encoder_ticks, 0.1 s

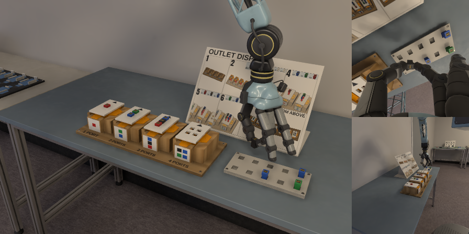R joints 18 78 -26 84 51 29 37, 632 -425 103, -2 -5 -100, -31 -95 5, 15, tips 0 -21 175, 30 108 171, 0 17 178, -30 97 175. Torso joints 852. Camera -119 -792 577, 66 60 -46, 68 -73 1
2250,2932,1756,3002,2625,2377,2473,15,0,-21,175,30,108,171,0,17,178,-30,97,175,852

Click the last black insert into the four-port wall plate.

2283,2877,1853,3077,2525,2284,2263,0,0,-12,172,30,108,171,0,5,173,-30,95,176,852
